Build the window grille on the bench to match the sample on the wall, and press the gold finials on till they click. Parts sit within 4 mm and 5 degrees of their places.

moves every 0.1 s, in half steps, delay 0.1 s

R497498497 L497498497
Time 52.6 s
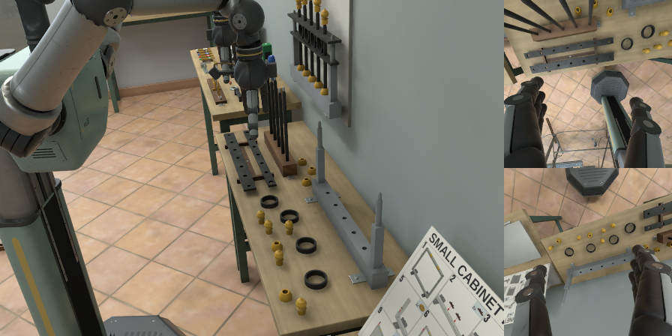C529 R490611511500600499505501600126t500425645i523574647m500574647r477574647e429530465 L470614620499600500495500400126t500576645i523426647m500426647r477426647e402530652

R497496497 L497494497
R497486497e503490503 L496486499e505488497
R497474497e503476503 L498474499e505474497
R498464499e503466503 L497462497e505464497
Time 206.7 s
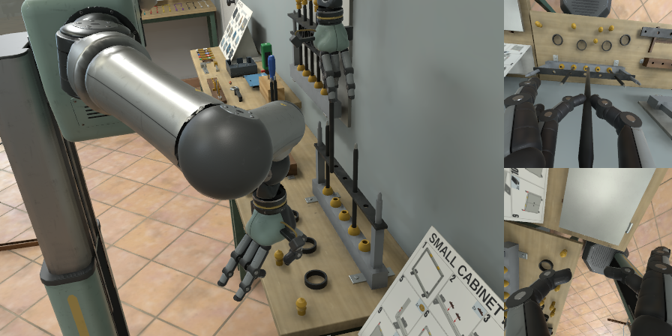C529 R496655428500600500417500445044t500468629i523596635m500530631r477602629e484556362 L537599526500600501481499598003t500511644i523423646m500490646r477422645e481506573

L498496499t500472482m500542470
hold
hold
L511498505
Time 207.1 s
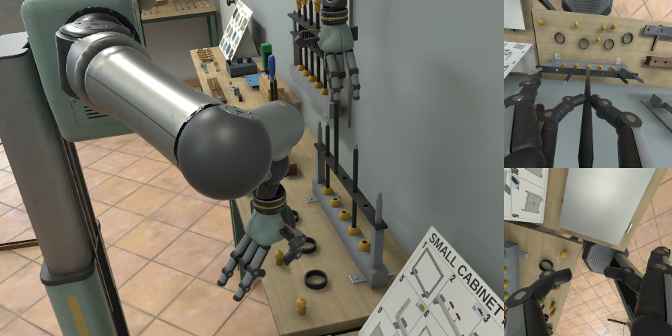C529 R495654428500600500417500445044t500468629i523596635m500530631r477602629e484556362 L539599525500600500481500598003t500511644i523423646m500490646r477422645e482506571

L525500508499500502500
L528504511
L526508510
L515512507
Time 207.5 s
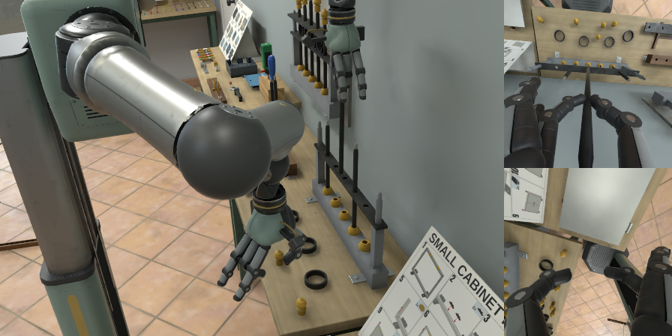C529 R496654428500600500416500445044t500468629i523596635m500530631r477602629e484556362 L543600526499600500481500598003t500511644i523423646m500490646r477422645e484508568

L501514504
L494514505500500500500
L495510503
L496506501
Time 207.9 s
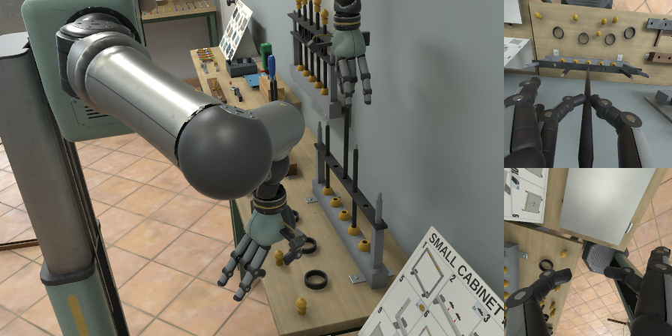C529 R496654428500600500417500445044t500468629i523596635m500530631r477602629e484556362 L546603527499600500481500598003t500511644i523423646m500490646r477422645e485510567

L496502501
hold
hold
L497492503
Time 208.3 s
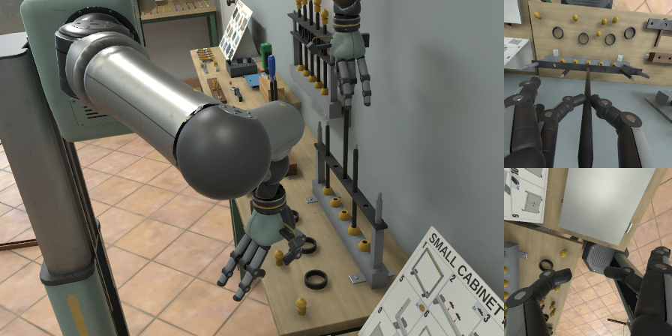C529 R495654428500600500416500445044t500468629i523596635m500530631r477602629e484556362 L546604526499600500481500598003t500511644i523423646m500490646r477422645e486511567

L497484503
hold
L496492501
hold
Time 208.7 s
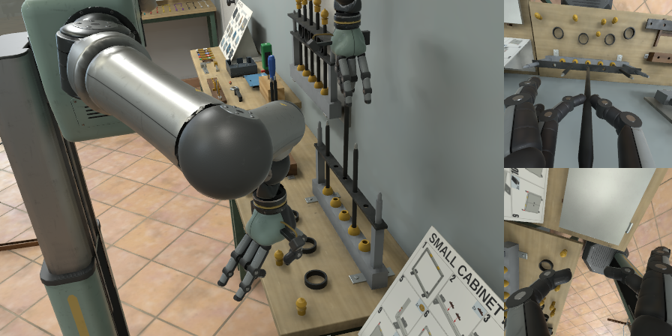C529 R496655428500600500417500445044t500468629i523596635m500530631r477602629e484556362 L546602527499600500481500598003t500511644i523423646m500490646r477422645e485510567

hold
L496498501
L496500501
L496506501
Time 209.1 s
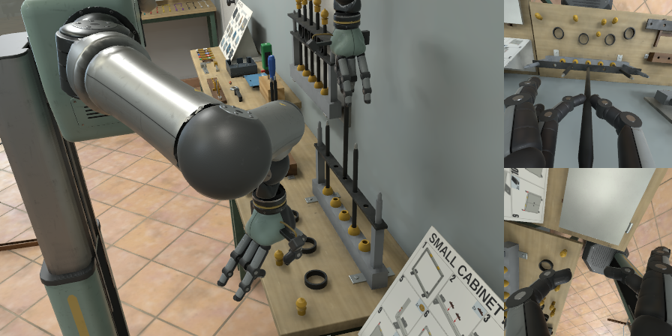C529 R496654428500600500416500445044t500468629i523596635m500530631r477602629e484556361 L546603526499600500481500598003t500511644i523423646m500490646r477422645e485510567

L496510501
L495506503
L497500503
hold
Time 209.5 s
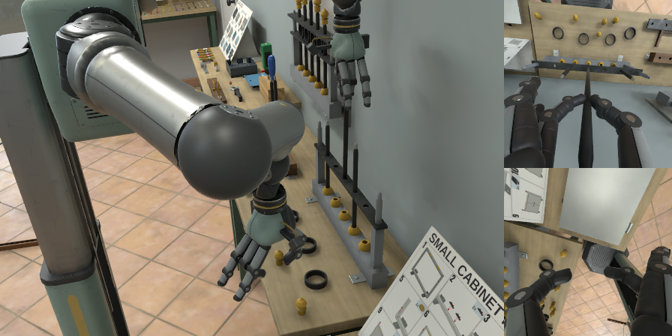C529 R496654428500600500416500445044t500468629i523596635m500530631r477602629e484556362 L546604526499600500481500598003t500511644i523423646m500490646r477422645e486511567

hold
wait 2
L495528503
L496562501e515534498
L496586501e521546494
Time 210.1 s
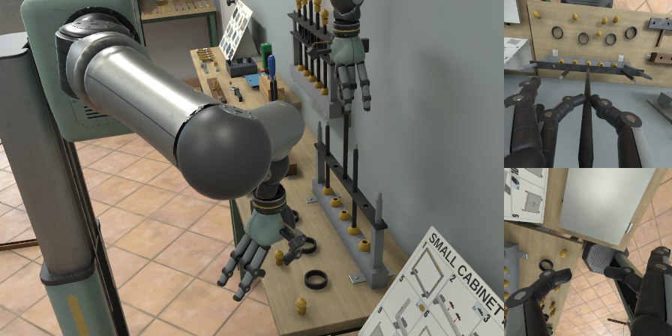C529 R495654428500600500416500445044t500468629i523596635m500530631r477602629e484556362 L545609526499600500481500598003t500511644i523423646m500490646r477422645e486513567

L496590499
L494576498
L496552501501500498500
L496532501
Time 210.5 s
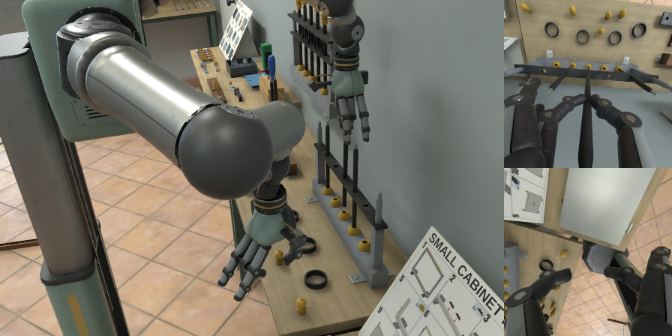C529 R496655428500600500417500445044t500468629i523596635m500530631r477602629e484556362 L545627526499600500481499598003t500511644i523423646m500490646r477423645e490523567

L496522501500500500500
hold
L497500501
hold
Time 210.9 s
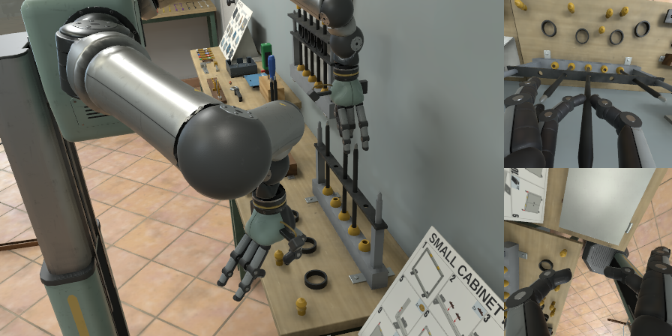C529 R495654428500600500416500445044t500468629i523596635m500530631r477602629e484556361 L545632526499600501481499598003t500511644i523423646m500490646r477423645e492527567

hold
L496504505498500499500
L496510505
L496512505496500501500m500542471
L497508503
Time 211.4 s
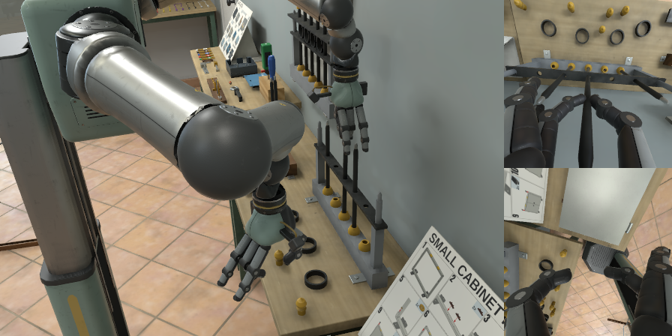C529 R495654428500600500416500445044t500468629i523596635m500530631r477602629e484556361 L545633526499600500481500598003t500511644i523423646m500490646r477423645e492528567

L497508501
L497510501
L496508501
hold
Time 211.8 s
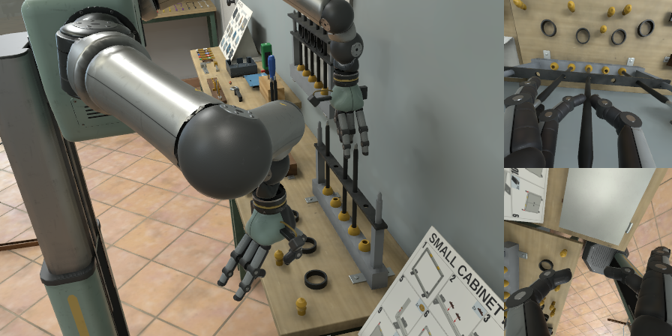C529 R496654428500600500417500445044t500468629i523596635m500530631r477602629e484556361 L545636526499600499481501598003t500511644i523423646m500490646r477423645e492530568

hold
hold
L497512501
L497528501
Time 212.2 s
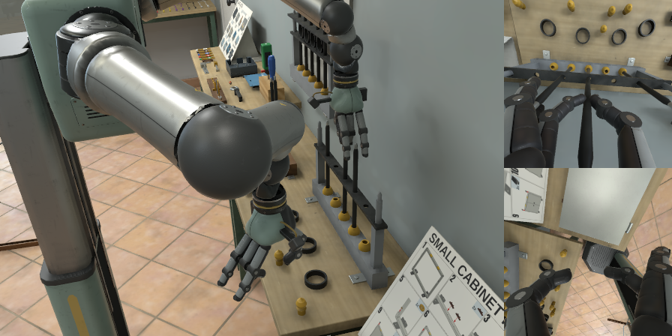C529 R496654428500600500416500445044t500468629i523596635m500530631r477602629e484556361 L545637526499600499481501598003t500511644i523423646m500490646r477422645e492530568

L496538501
L497534501500500500500e507520485
L497528501
L496518501
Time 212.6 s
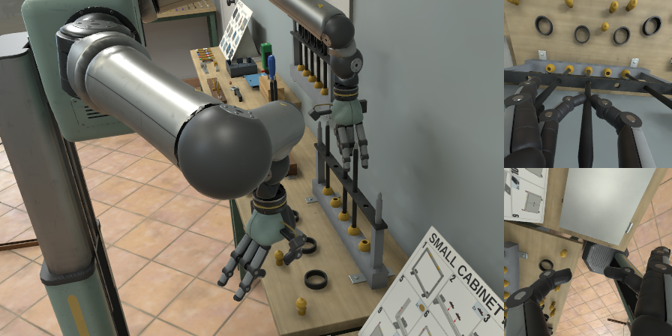C529 R496654428500600500416500445044t500468629i523596635m500530631r477602629e484556361 L545645526498600499481501598003t500511644i523423646m500490646r477423645e493535566

hold
L496500501
hold
hold
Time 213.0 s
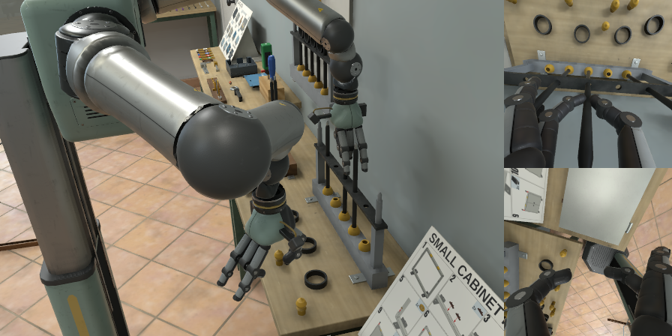C529 R495654428500600500416500445044t500468629i523596635m500530631r477602629e484556361 L545647526499600499481501598003t500511644i523423646m500490646r477423645e494536566

L497498501
hold
hold
hold
L497496501
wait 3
L496498501t500479488m500531482
Lt500494497m500510496
Lt500501500m500500501
Lm500499500
hold
Lt500500499m500499499
Lt500502499m500497499
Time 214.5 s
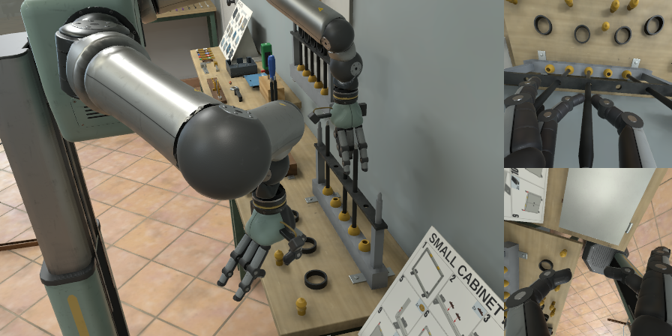C529 R495654428500600500416500445044t500468629i523596635m500530631r477602629e484556361 L545647526499600499481501598008t500513645i523423646m500487647r477423645e494536566

Lt500507499i500491495m500493499r500491495
Lt500512500i500486492m500491500r500483491
Lt500509501i500483490m500493500r500483491
Lt500505501i500487491r500487492
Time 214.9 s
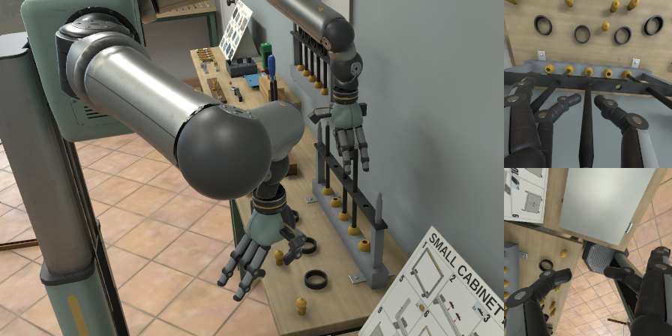C529 R495654428500600500416500445044t500468629i523596635m500530631r477602629e484556362 L545647526498600499481501598022t500520644i523414641m500481646r477411640e494536566

Li500489492m500499500r500491492
Li500491493r500495496
Li500494496
Li500496497
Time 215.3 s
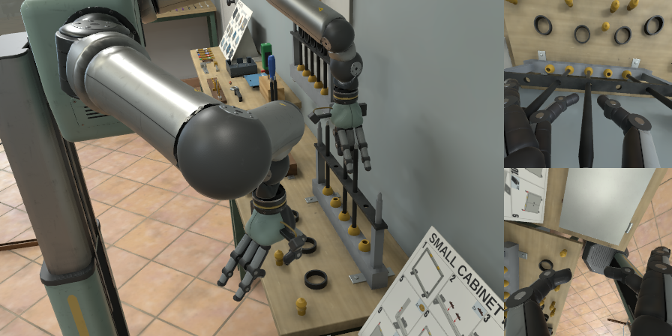C529 R495654428500600500416500445044t500468629i523596635m500530631r477602629e484556362 L545647526498600499481501598027t500524645i523400631m500479646r477402634e494536566

Lr500496496
L497494503
L497470501r500497497
L497440501r500497498
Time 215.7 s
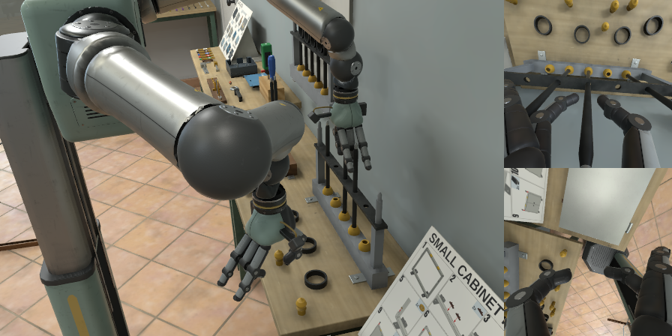C529 R496654428500600500416500445044t500468629i523596635m500530631r477602629e484556362 L545646526498600499481501598027t500524645i523397629m500478646r477401632e494536566

L497412501
L496400507r500497497
L488400526500506500500e478436518
L483416549500512500500e471440533
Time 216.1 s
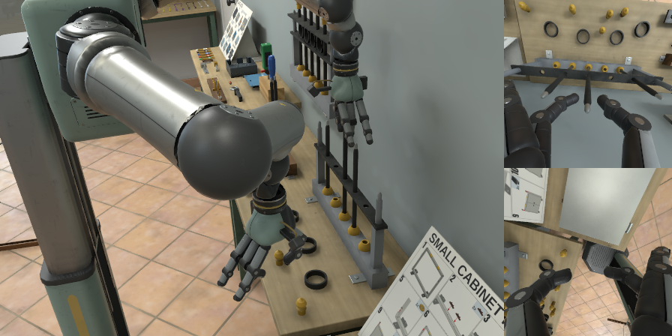C529 R495654428500600500417500445044t500468629i523596635m500530631r477602629e484556362 L545627527499600499482501598027t500523645i523397629m500478646r477398630e491526569

L476448576500518500500e468458551
L470474596500522500500e464472562
L467488605500524500500e462484570
L467492605500526500500e462502574
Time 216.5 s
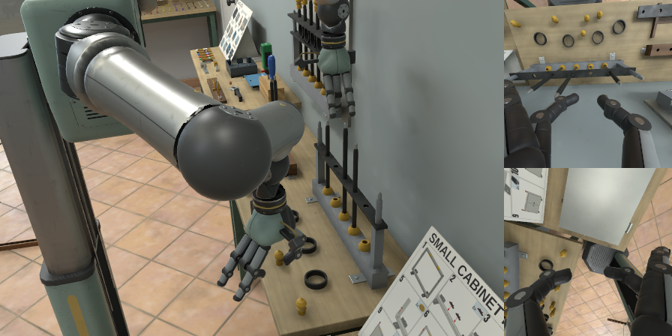C529 R496654428500600500417500445044t500468629i523596635m500530631r477602629e484556362 L540617544499600499496501600027t500523645i523397629m500478646r477397629e483515581

L466496603502524501500e461510572
L467500601502524501500e459518571
L466504604500526500500
L466508604500524500500
